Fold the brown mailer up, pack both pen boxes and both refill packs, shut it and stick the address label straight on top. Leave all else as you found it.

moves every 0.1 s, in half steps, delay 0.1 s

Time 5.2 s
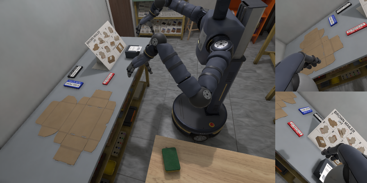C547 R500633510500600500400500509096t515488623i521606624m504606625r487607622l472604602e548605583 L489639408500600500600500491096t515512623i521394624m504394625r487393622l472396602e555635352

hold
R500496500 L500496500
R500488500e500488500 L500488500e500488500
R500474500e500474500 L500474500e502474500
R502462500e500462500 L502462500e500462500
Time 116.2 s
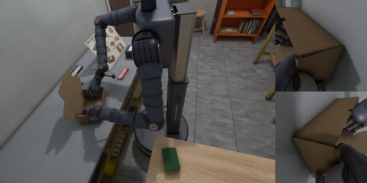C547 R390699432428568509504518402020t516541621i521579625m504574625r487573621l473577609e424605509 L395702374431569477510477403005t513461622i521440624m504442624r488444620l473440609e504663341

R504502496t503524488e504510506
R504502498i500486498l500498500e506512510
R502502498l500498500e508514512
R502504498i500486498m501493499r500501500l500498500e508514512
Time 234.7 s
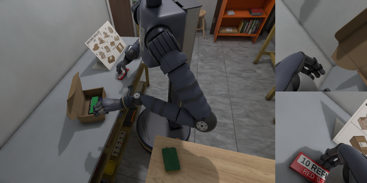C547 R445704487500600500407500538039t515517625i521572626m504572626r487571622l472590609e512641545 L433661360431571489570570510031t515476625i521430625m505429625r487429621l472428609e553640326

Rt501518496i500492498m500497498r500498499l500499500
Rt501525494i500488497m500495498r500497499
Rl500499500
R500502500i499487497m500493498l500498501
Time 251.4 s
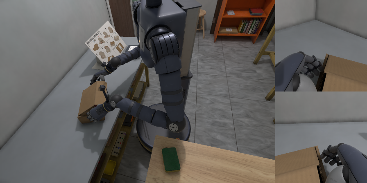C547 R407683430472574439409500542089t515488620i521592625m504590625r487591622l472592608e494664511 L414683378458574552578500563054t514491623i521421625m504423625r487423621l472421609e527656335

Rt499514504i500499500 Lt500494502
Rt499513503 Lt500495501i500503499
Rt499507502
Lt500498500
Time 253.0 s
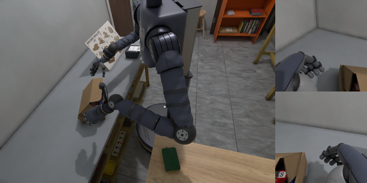C547 R405674453489579440401494509073t515503625i521591626m504590625r487591622l472592608e480639547 L419662361467585541587510549046t515484624i521423625m504423625r487422621l472420609e522634310

R458508517514440506500 L474424514456536493500
R460508517514444506500 L476430524458532495500
R462508515514450506500 L475444546464524495500
R464508515512452506500 L477458562472518495500
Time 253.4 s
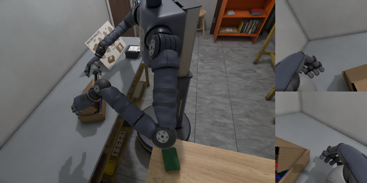C547 R398676456508584447405491470073t515503625i521591626m504590625r487591622l472592608e465624552 L414648363478595521596517524046t515484624i521423625m504423625r487422621l472420609e507630308

R462510509512450508500 L483472578480512498500e397516552
R458510501512448512500 L486488592486504498500e403524564
R454510487512446514500 L488496600490498498500e404528580
R446510477510444518500 L488496604492498500500e408522590
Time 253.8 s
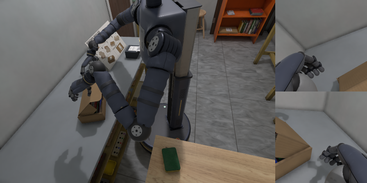C547 R389678459521591463426489433073t515503625i521591626m504590625r487591622l472592608e451621545 L410642382482598505598517512046t515484624i521423625m504423625r487422621l472420609e480636323

R441512467510444522500 L486496608492498500500e412514596
R437514463510444524500 L486496608490498498500
R437514461508444526500 L490496580
R437512463508446526500 L497498536498500500500
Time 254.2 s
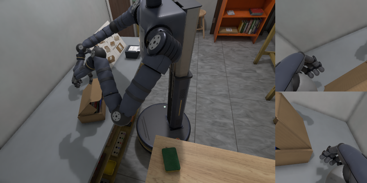C547 R375681452518596478463486408073t515503625i521591626m504590625r487591622l472592608e437626525 L407641405483599498598517513046t515484624i521423625m504423625r487422621l472420609e463638343

R455508471508460520500
R480502484504482510500
hold
hold
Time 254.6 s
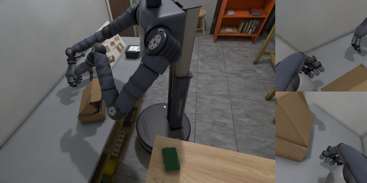C547 R367683447512598484487486402073t515503625i521591626m504590625r487591622l472592608e430625514 L407641406483599498598517513046t515484624i521423625m504423625r487422621l472420609e463638344

hold
hold
L500500496
L500500496
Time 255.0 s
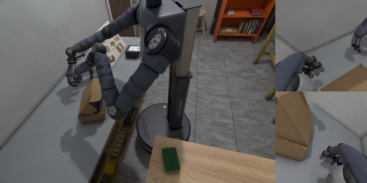C547 R367683448512598484487486402073t515503625i521591626m504590625r487591622l472592608e430625514 L407641407483598498598517513046t515484624i521423625m504423625r487422621l472420609e463638344

L500500498
hold
hold
hold
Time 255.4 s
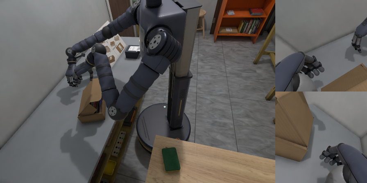C547 R367683448512598484487486402073t515503625i521591626m504590625r487591622l472592608e430625514 L407641406483599498598517513046t515484624i521423625m504423625r487422621l472420609e463638343

R507510458500494502500 L508522504
R514520416500486504500 L516544510
R518522396502482504500 L520554510
R518522398502484506500 L520552508500502500500
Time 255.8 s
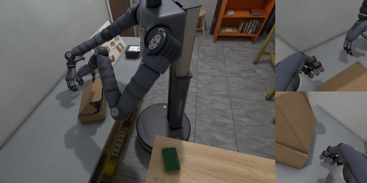C547 R370686434511598485495486401073t515503625i521591626m504590625r487591622l472592608e428627504 L410649408483598498598517513046t515484624i521423625m504423625r487422621l472420609e467641343

R520524406500486506500 L522552510
R522522418500486504500e493502436 L522552512e524516494
R527520451e501504472 L518550508
R530518485500498502500 L514548504500500502500
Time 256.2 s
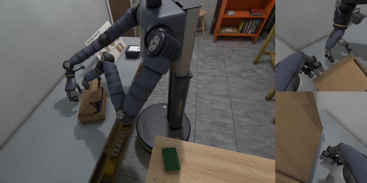C547 R375691417510599487505486401073t515503625i521591626m504590625r487591622l472592608e427629492 L414660410483598498598517512045t515483624i521423625m504423625r487422621l472420609e473645342

R522512502 L508548502500500504500
R508502502 L502548502500500506500
L488546498498500508500
L476540494498500508500
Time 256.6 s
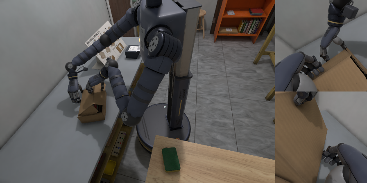C547 R377693417509599487505486401073t514503625i521591626m504590625r487591622l472592608e428630494 L414670410478598497597522512048t515486624i521423625m504422625r487422621l472420609e478648341

L468536493500500502500t501497500i500500501
L466532495502500494500t500493500i500501500r500505500l500505500
Rt502500500i500499500 L478532496502500486500t500487499i500503500m500502500e488494504
L492534498502500482500i500502500e490494504
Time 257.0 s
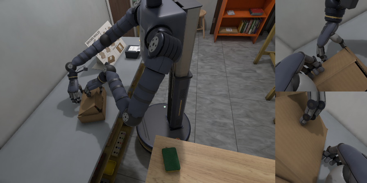C547 R377693417509599487505486401073t514503625i521591626m504590625r487591622l472592608e428630494 L409677409481598498598519511053t515490625i521424625m504421625r487426621l472424609e477648341

L498524498502498486500
Ri501500500 L498512498t501487499i500502500
Rt503500500 L496508498500500496500
Lt501485498i500503499m500503500
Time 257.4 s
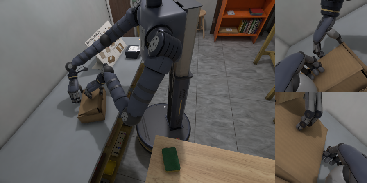C547 R377693417509599487505486401072t514503624i521591625m504590625r487591622l472592608e428630494 L409679410486599499598514512052t515490625i521424625m504422624r487427621l472425609e477648342

Lt501483498i500504499
L498508498
L512506502500500498500t501481498i500505499m500503500
L526508506500500500500
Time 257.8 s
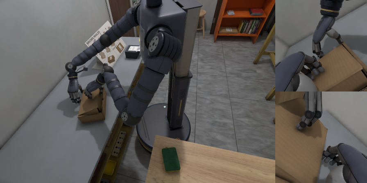C547 R377693417509599487505486401072t514503624i521591625m504590625r487591622l472592608e428630494 L410679410486599499598514512051t515489624i521424625m504422624r487427621l472425609e477648341

Rt503500499 L534514507500502500500t501482498i499507500m500506500
L534522505500502502500
Rt502500500 L526528502500500502500t501492499i500506500m500506500r500503500l500503500
L520530502t500497500m500505500r500504500l500504500
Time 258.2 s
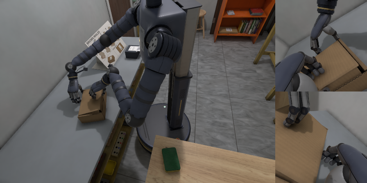C547 R377693417509599487505486401072t516503624i521591626m504590625r487591622l472592608e428630494 L416683411483598498598517511031t516472623i521428625m504426625r487428621l472426609e482651341

L512528502500500500500t500501501r500505500l500505500
L506524502t499511501i500495500m500497500r500494500l500494500
Rt500500501 L504514500t499511501i500492500m500494500r500491500l500491500
L502506500i500491501m500494501
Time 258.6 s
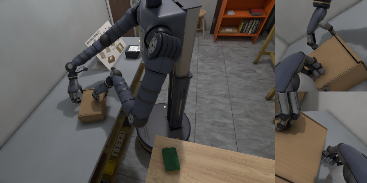C547 R377693417509599487505486401073t516503624i521591626m504590625r487591622l472592608e428630494 L418687411482598498598518511039t515480624i521426625m504425624r487426621l472423609e485652341

Li500493501m501495501
Rt500500499 Lm501495501
L498500500500500500500
Rt499500499
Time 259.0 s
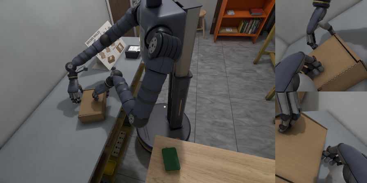C547 R377693417509599487505486401072t516503624i521591626m504590625r487591622l472592608e428630494 L418687411482598498598518511047t514483624i521420626m505422625r487422621l472420609e485652341

Rt499500500 Li500501500m500498501
L500500500i500503500
Lm499499501
hold
L500502502500500498500m499500501
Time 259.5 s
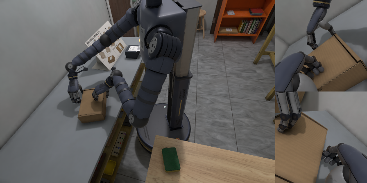C547 R377693417509599487505486401073t515503624i521591626m504590625r487591622l472592608e428630494 L418687411482598498598518511047t515483624i521422626m505421625r487422621l472420609e485652341

L502504502
Lm500501501
hold
Lm500502500
hold
R494496504t500507500i500495500m500494500r500494500l500494501 L502494496500502498500t500495500i500506499m500506499r500505500l500505500
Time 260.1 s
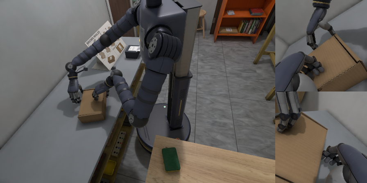C547 R377693417509599487505486401072t515503624i521591626m504590625r487591622l472592608e428630494 L418687411482598498598518511046t515483624i521422626m504421626r487422621l472420609e485652341

R482482516500502500500t500513500i500488500m500488500r500488500l500488501 L504462482500508498500i500506500
R471468533500508498500t500513500i500488500m500488500r500488500l500487500 L501438466500518500500i500505500m500506500r500505500l500505500
R477460562500514496500t500511500i500488500m500488500r500488500l500489500 L483452450500538500500t500496500i500504500m500505500r500505500l501505500
R486456582498520496500t500510500i500488500m500488500r500488500l500489500 L467476441500554500500i500505500m500505500r500505500l501505500e506420396
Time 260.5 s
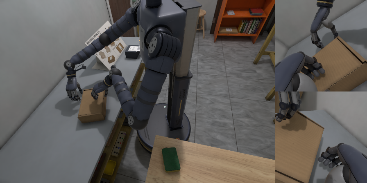C547 R373688422510599486501486401048t515515624i521579626m504579625r487579622l472579609e428628500 L418679406483598500598517500035t515479624i521428625m504427625r487428621l472426609e485645330

R494456594498524496500t500509500i500489500m500490500r500493500l500494500 L459486437502562502500t500496500i500505500m500505500r500505500l500505500e508406396
R502460588496528498500t500507500i500494500m500495500r500494500l500495500 L459488437502562502500t500496500i500505500m500505500r500505500l500505500
R517470568494538506500t500503500i500497500m500498500 L461488437502560500500t500496500i500505500m500505500r500505500l500505500
R531478547492544512500t500499500e560492607 L463486441504556500500t500496500i500505500m500505500r500505500l500505500
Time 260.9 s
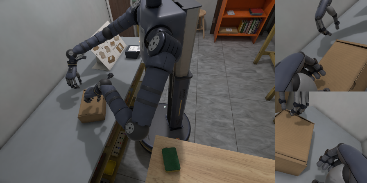C547 R372679441507598482480484403027t515525624i521567626m504568625r487569622l472570609e435626523 L410676393484598507589518457025t515474624i521435625m504434625r487434621l472432609e486625312

R535486531490538512500t500504499i500497499m500498499e554490585 L467488449504546502500t500496500i500505500m500505500r500505500l500505500e479408464
R530492519490530510500t500502500i499500500m500499500e543490561 L471490455502538502500t500495500i500505500m500505500r500505500l500505500e476426478
R526494514492528510500t500505499i500498499m500499500e537492549 L473494459502534500500t500495500i500505500m500505500r500505500l500505500e482452490
R526494514494528510500t500500501i500501500 L473494459502534500500t500495500i500506500m500505500r500505500l500505500
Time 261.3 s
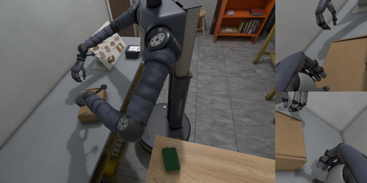C547 R378676447495597476459476412024t515527624i521565625m504566625r487567622l472569609e443624536 L404674384486598513571519433015t515470624i521440626m504439625r487440621l472438609e482612307

R530494515492530510500i500501500 L473492461500536502500t500495500i500506500m500506500r500505500l500505500
R532492515492530512500m500501500e557526527 L475492464500538502500t500495500i500506500m500506500r500505500l500506500e490524514
R532492515492532512500t500499500e574552515 L479492468502534502500t500495500m500505500r500505500
R534492517492538514500e590570504 L488496482502520500500t500495500
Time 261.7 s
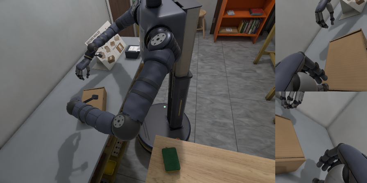C547 R384675450481595474443467425024t515527625i521566625m504566625r487567622l472569609e454626544 L398672376490598517551519416002t515464624i521447626m504446626r487446622l472445609e480611308

R538492521490542516500e606580492 Lt500495500
R542490525490546518500 Lt500497499i500502499m500501499
R544490525490550518500 Lt501493498i500505498m501502499
R544490525488554520500 Lt501489496i499507497m501503498
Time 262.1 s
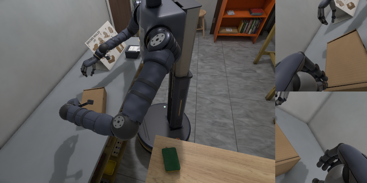C547 R391672454463589475428455447025t515527625i521566625m504567625r487567622l472569609e476642542 L397672373491598518544520412000t515460625i521448626m504449625r487449622l472447609e478613309

R542492525490552518500 Lt501495498i499504498m500501499
R528496519494534512500 Lt501497499i500503499m500501500
R510502508 Li500503499
hold
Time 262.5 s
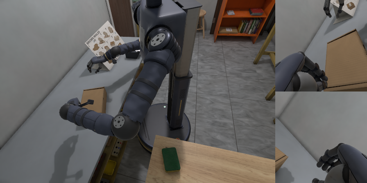C547 R399669459445582483421442477025t515527625i521566625m504567625r487567622l472569609e504657526 L397672373491598518544520412000t515458624i521449625m504450625r487449622l472447609e478612309

hold
hold
hold
R502498498 L502498500
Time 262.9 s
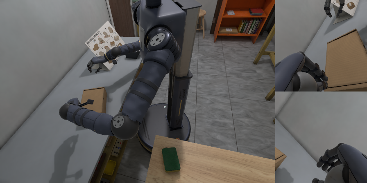C547 R399670459445582484421442478025t515527625i521566625m504567625r487567622l472569609e505658525 L397672374491598518544520412000t515459624i521449626m504451625r487449622l472447609e478612309

R502500498 L502498502
hold
hold
hold
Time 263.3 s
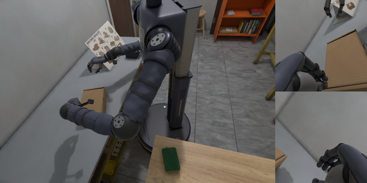C547 R399670459445582484421442478025t515527625i521566625m504567625r487567622l472569609e505658525 L397672374491598518544520412000t515459624i521449626m504451625r487449622l472447609e478612309

B499500498
B494500489
B488500476
R504498504500502500500 L504498504 B481501463
L504496506 B475501452
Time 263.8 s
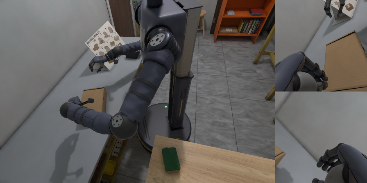C547 R402670463444582486421443480025t515527625i521566625m504567625r487567622l472569609e510658526 L397672378492598519541520411000t515459624i521449626m504451625r487449622l472447609e477612311

L504498506500502502500 B470502443
L502498502 B466502435
R502498500 B462502429
R502498502 B460503426
